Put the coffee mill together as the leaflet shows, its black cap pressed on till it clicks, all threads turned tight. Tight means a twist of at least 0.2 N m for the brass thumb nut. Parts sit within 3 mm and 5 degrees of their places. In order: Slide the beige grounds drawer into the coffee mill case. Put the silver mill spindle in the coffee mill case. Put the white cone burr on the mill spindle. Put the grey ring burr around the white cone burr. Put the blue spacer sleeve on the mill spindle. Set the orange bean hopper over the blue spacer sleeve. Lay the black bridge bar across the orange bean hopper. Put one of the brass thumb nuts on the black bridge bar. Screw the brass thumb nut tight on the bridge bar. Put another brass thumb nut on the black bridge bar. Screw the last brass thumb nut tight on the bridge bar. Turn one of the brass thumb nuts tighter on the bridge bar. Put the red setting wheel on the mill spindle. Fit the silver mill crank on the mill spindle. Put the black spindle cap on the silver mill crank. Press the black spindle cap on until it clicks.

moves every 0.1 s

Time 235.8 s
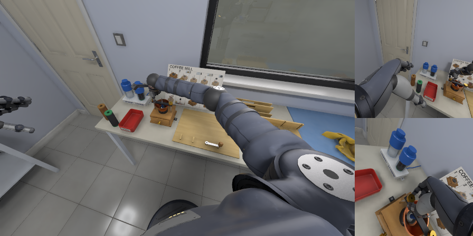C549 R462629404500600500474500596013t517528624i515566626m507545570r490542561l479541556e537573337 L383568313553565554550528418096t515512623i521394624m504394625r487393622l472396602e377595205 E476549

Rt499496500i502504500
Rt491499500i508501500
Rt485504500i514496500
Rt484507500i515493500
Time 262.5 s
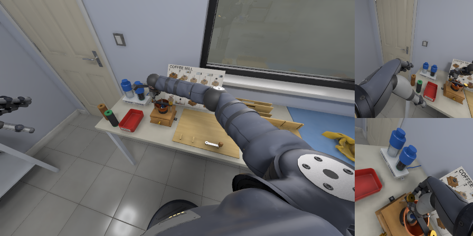C549 R462629404500600500474500596013t516528624i515567625m506545569r490541563l479539557e537573337 L383568313553565554550528418096t515512623i521394624m504394625r487393622l472396602e377595205 E476549

Rt494497500i506503500
Rt487502500i512498500
Rt484506500i515494500
Rt489508500i510492500
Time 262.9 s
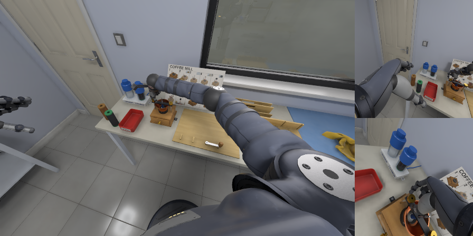C549 R462629404500600500474500596011t502529625i529565626m506545569r490541563l479539557e537573337 L383568313553565554550528418096t515512623i521394624m504394625r487393622l472396602e377595205 E476549

Rt497510500i502491499
Rt506512499i495488497
Rt510513498i493487496
Rt511507499i494490497
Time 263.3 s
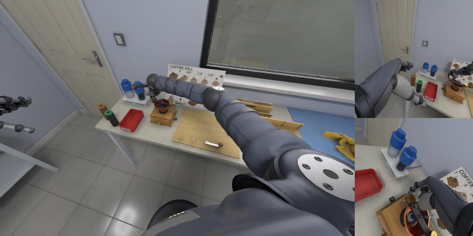C549 R462629404500600500474500596000t502537624i528560625m506545569r490541563l479539557e537573337 L383568313553565554550528418096t515512623i521394624m504394625r487393622l472396602e377595205 E476549

hold
Rt511506499i494490497
Rt511507498i494490496
Rt511507497i493490495
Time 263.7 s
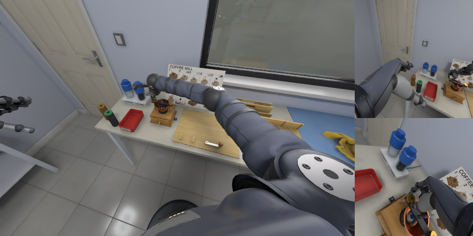C549 R462629404500600500474500596004t506535625i524563626m506545569r490541563l479539557e537573337 L383568313553565554550528418096t515512623i521394624m504394625r487393622l472396602e377595205 E476549

Rt512509497i494489496
Ri494489496
Rt511511496
hold
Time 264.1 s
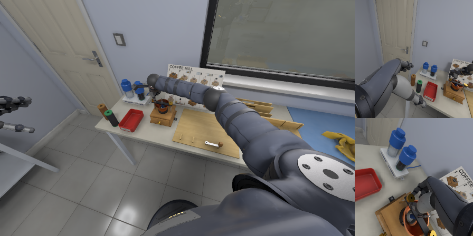C549 R462629404500600500474500596007t512532624i516564625m506545569r490541563l479539557e537573337 L383568313553565554550528418096t515512623i521394624m504394625r487393622l472396602e376595205 E476549

Rt505497500i498502500
Rt504495500i499505500
Rt503494500i499506500
Rt497496500i503504500
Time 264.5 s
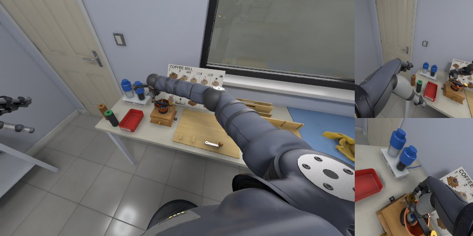C549 R461629404500600500473500596015t516527624i515568625m506545569r490541563l479539557e537573337 L383568313553565554550528418096t515512623i521394624m504394625r487393622l472396602e377595205 E476549

R500500500t489500500i509500500
Rt484505500i514495500
Rt486508500i513492500
Rt494509500i506491500
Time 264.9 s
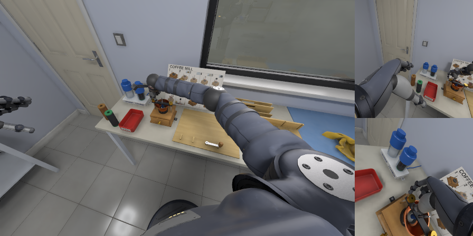C549 R461629404500600500474500596008t500531625i530563625m506545569r490541563l479539557e537573337 L383568313553565554550528418096t515512623i521394624m504394625r487393622l472396602e377595205 E476549

Rt503511499i498489498
Rt510513499i494487497
Rt511508500i493489497
Rt510506500
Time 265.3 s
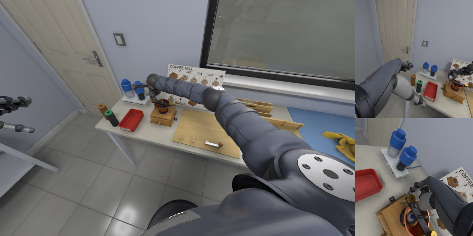C549 R462629404500600500474500596001t503537625i528561626m506545569r490541563l479539557e537573337 L383568313553565554550528418096t515512623i521394624m504394625r487393622l472396602e377595205 E476549

Rt511507499i494490496
Rt511507498i494490496
Rt511508497i493490495
Rt512508496i493489495
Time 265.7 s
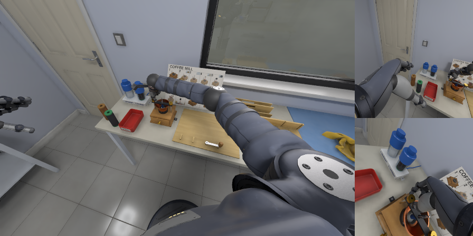C549 R462629404500600500474500596004t506534625i524563626m506545569r490541563l479539557e537573337 L383568313553565554550528418096t515512623i521394624m504394625r487393622l472396602e377595205 E476549

Rt512509496i494489495
Ri495488496
Rt510512497i498488497
Rt505498500i498501500
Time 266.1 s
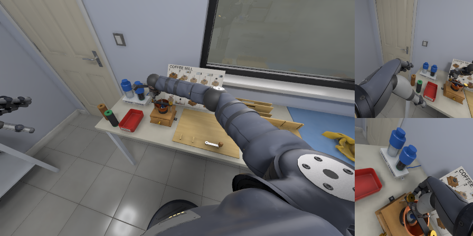C549 R462629404500600500474500596007t513532624i515564625m506545569r490541563l479539557e537573337 L383568313553565554550528418096t515512623i521394624m504394625r487393622l472396602e376595205 E476549

Rt504496500i500504500
Rt503494500i499505500
Rt499496500i501504500
Rt492499500i507501500
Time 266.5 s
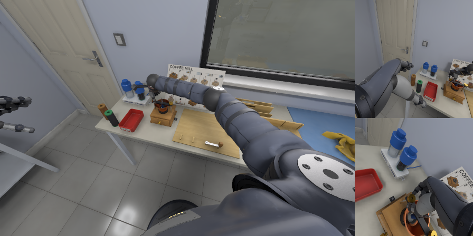C549 R462629404500600500474500596015t515526624i516569625m506545569r490541563l479539557e537573337 L383568313553565554550528418096t515512623i521394624m504394625r487393622l472396602e377595205 E476549

Rt486503500i513497500
Rt484507500i514493500
Rt490508500i509492500
Rt500510500i501491499
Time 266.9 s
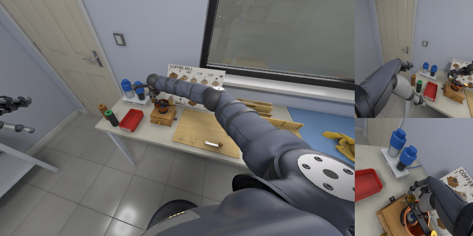C549 R462629404500600500474500596006t499532625i531562626m506545569r490541563l479539557e537573337 L383568313553565554550528418096t515512623i521394624m504394625r487393622l472396602e377595205 E476549

Rt508513499i495488497
Rt511513498i493487496
Rt510507499i494490497
Rt510506499i494490497
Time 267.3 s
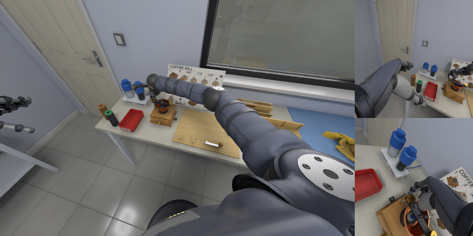C549 R462629404500600500474500596001t503537624i528561626m506545569r490541563l479539557e537573337 L383568313553565554550528418096t515512623i521394624m504394625r487393622l472396602e377595205 E476549

Rt511506498i494490496
Rt511507498i493490496
Rt512508497
Rt512509497i494489496
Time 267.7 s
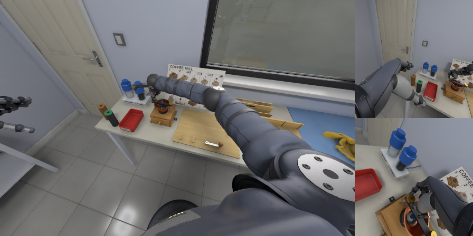C549 R462629404500600500474500596005t507534624i522563626m506545569r490541563l479539557e537573337 L383568313553565554550528418096t515512623i521394624m504394625r487393622l472396602e377595204 E476549

Rt512510497i495489496
Rt511511497i496488496
Rt510511496
Rt506497500i498503500
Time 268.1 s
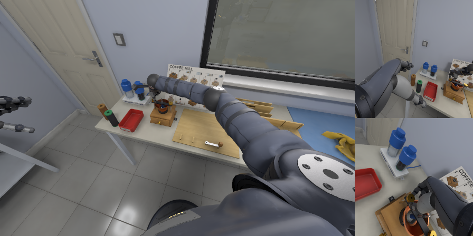C549 R462629404500600500474500596007t512532624i516563625m506545569r490541563l479539557e537573337 L383568313553565554550528418096t515512623i521394624m504394625r487393622l472396602e376595205 E476549

Rt505494500i499506500
Rt503494500i499506500
Rt496497500i504503500
Rt488501500i510499500
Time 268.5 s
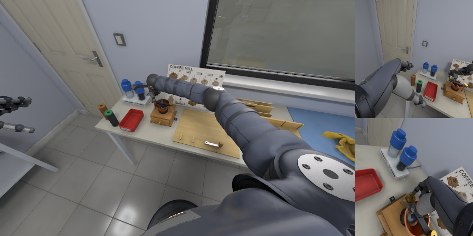C549 R462629404500600500474500596016t513526624i517569625m506545569r490541563l479539557e537573337 L383568313553565554550528418096t515512623i521394624m504394625r487393622l472396602e377595205 E476549

Rt484506500i514494500
Rt488508500i512492500
Rt496510500i505491499
Rt505512499i497489498
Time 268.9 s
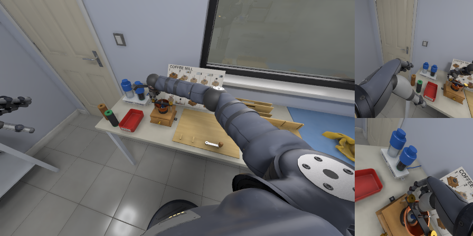C549 R462629404500600500474500596003t500535625i531561625m506545569r490541563l479539557e537573337 L383568313553565554550528418096t515512623i521394624m504394625r487393622l472396602e377595205 E476549

Rt510513498i493487496
Rt511507499i494490497
Ri494490497
Rt511506499i494491497
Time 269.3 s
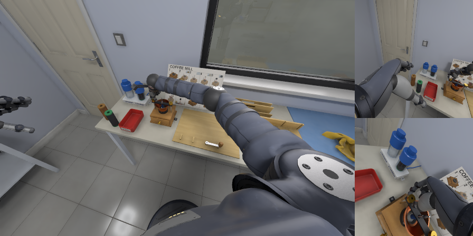C549 R462629404500600500474500596001t503536624i527561626m506545569r490541563l479539557e537573337 L383568313553565554550528418096t515512623i521394624m504394625r487393622l472396602e377595205 E476549

Rt511507498i493491496
Rt512507498i493490496
Rt513508497i494490495
Rt514509497i495489496
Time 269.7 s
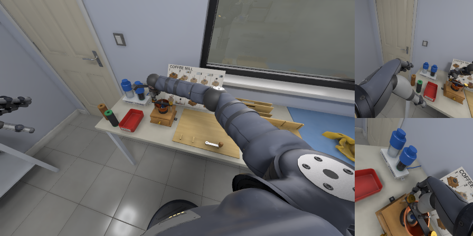C549 R462629404500600500473500596005t506533624i520563625m506545569r490541563l479539557e537573337 L383568313553565554550528418096t515512623i521394624m504394625r487393622l472396602e377595204 E476549

Ri496489496
Rt512511497
Rt507498500i497501500
Rt507495500i498504500
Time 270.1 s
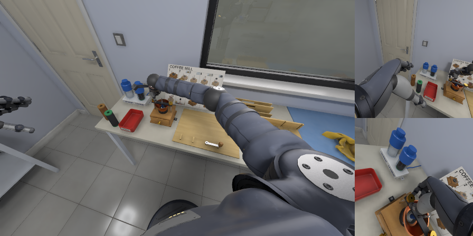C549 R462629404500600500474500596009t511531624i516565625m506545569r490541563l479539557e537573337 L383568313553565554550528418096t515512623i521394624m504394625r487393622l472396602e377595205 E476549

Rt506494500i498506500
Rt501496500i502504500
Rt491499500i508501500
Rt485504500i514496500
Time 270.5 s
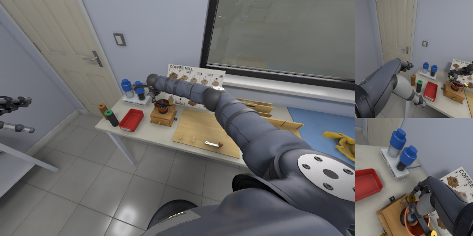C549 R462629404500600500474500596016t511526624i520569625m506545569r490541563l479539557e537573337 L383568313553565554550528418096t515512623i521394624m504394625r487393622l472396602e377595205 E476549

Rt485508500i514493500
Rt492509500i508492499
Rt501511500i499490499
R500500500t509513499i494487497
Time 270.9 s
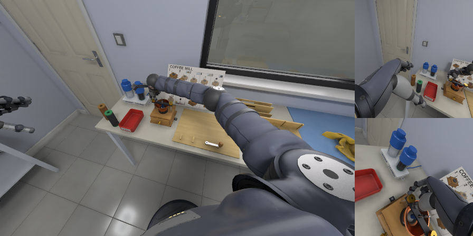C549 R462629404500600500474500596001t501537624i530560625m506545569r490541563l479539557e537573337 L383568313553565554550528418096t515512623i521394624m504394625r487393622l472396602e377595205 E476549

Rt510512499i493487497
Rt510506499i494491497
Rt510506499
Rt511506498i494491496
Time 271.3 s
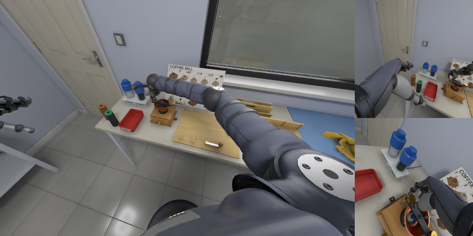C549 R461629404500600500473500596001t503537624i527560626m506545569r490541563l479539557e537573337 L383568313553565554550528418096t515512623i521394624m504394625r487393622l472396602e377595205 E476549

Rt512507498i494491496
Rt513507497i493491496
Rt514508497i493491496
Rt515509497
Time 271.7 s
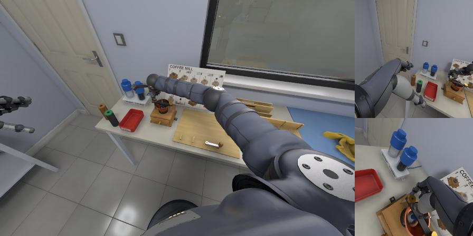C549 R461629404500600500473500596006t506533623i520563625m506545569r490541563l479539557e537573337 L383568313553565554550528418096t515512623i521394624m504394625r487393622l472396602e377595205 E476549

Ri496488496
Rt513512497
Rt509497501i497503500
Rt508494501i498505500
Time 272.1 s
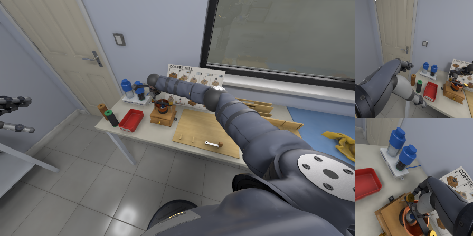C549 R462629404500600500474500596009t514531624i515564625m506545569r490541563l479539557e537573337 L383568313553565554550528418096t515512623i521394624m504394625r487393622l472396602e376595205 E476549

Rt503494500i500506500
Rt494497500i506503500
Rt487502500i512498500
Rt484506500i515494500
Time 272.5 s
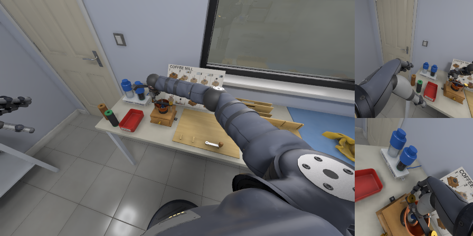C549 R462629404500600500474500596015t510526625i521568625m506545569r490541563l479539557e537573337 L383568313553565554550528418096t515512623i521394624m504394625r487393622l472396602e377595205 E476549

Rt489508500i510492500
Rt498510499i503491499
Rt507512499i496488498
Rt510513498i493487496
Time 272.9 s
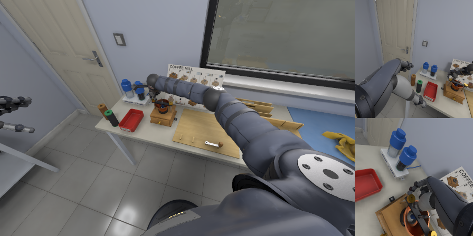C549 R462629404500600500474500596000t502537624i530560626m506545569r490541563l479539557e537573337 L383568313553565554550528418096t515512623i521394624m504394625r487393622l472396602e377595205 E476549

Rt510507500i493489497
Rt510506499i494490496
Rt511506499i494490496
Rt512506498i494490496
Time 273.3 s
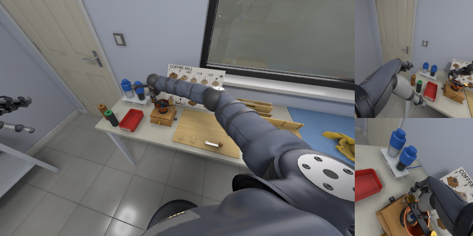C549 R462629404500600500474500596001t503537624i526561626m506545569r490541563l479539557e537573337 L383568313553565554550528418096t515512623i521394624m504394625r487393622l472396602e377595204 E476549

Rt512507498i493490496
Rt513507497i493490496
Rt514508497
Rt514508497i496489496
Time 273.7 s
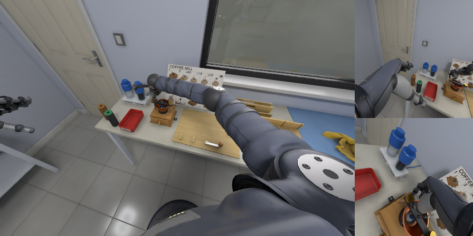C549 R463629404501600500474500597002t508536623i518561625m506545569r490541563l479539557e537573337 L383568313553565554550528418096t515512623i521394624m504394625r487393622l472396602e376595204 E476549

Rt512508498
Rt507505499i500492498
Rt506497501i499500500
Rt507490502i499508501 L498500498
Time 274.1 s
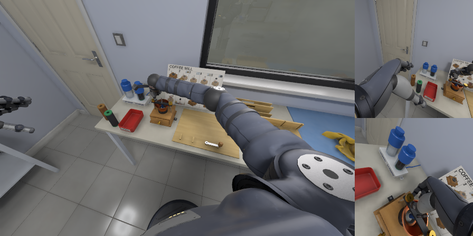C549 R463629404501600500474500597003t510535623i516562625m506545569r490541563l479539557e537573337 L383568313553565554550528418096t515512623i521394624m504394625r487393622l472396602e376595204 E476549

Rt507490501
Rt506492501i499507500 L500500500
Rt501497500
Rt499499500i500501500
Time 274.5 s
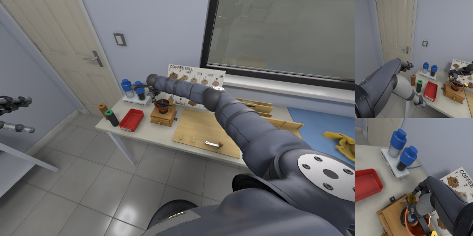C549 R462629404500600500474500596016t516526624i515569625m506545569r490541563l479539557e537573337 L383568313553565554550528418096t515512623i521394624m504394625r487393622l472396602e377595205 E476549

Rt499500500
Rm500500501
R501500500t499499500i500499500m500499504r500500502l500500502
R500500500 L499500499
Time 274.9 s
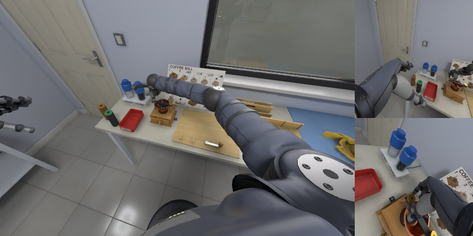C549 R462629404500600500474500596016t515525624i515570625m506544571r490541564l479539558e537573337 L383568313553565554550528418096t515512623i521394624m504394625r487393622l472396602e377595205 E476549

Rt500497500i500501500m500499504r500500502
Rm500500502r500500502l500500502
hold
R500501499
hold
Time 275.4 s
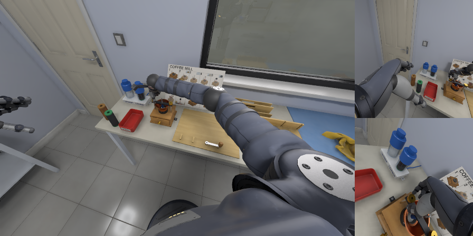C549 R462629404500600500474500596019t515523624i515571626m506544574r490541566l478539560e537573337 L383568313553565554550528418096t515512623i521394624m504394625r487393622l472396602e377595205 E476549

R500501500
hold
hold
R501501500
hold
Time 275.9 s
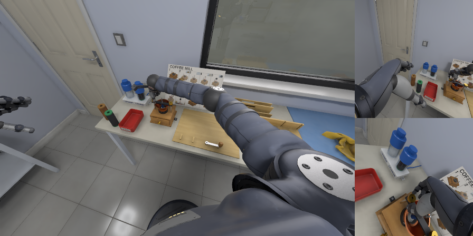C549 R462630404500600500474500596019t515523624i515571626m506544574r490541566l478539560e537574337 L383568313553565554550528418096t515512623i521394624m504394625r487393622l472396602e377595205 E476549

hold
R500501500
hold
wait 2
R500501499
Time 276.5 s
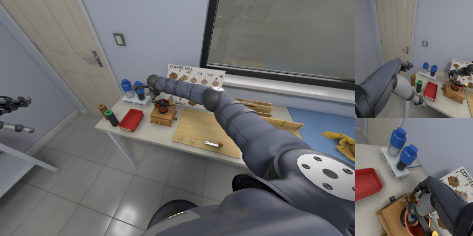C549 R462630404500600500474500596019t515523624i515571626m506544574r490541566l478539560e537574337 L383568313553565554550528418096t515512623i521394624m504394625r487393622l472396602e377595205 E476549

hold
R500500500
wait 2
R500499500
R500498500
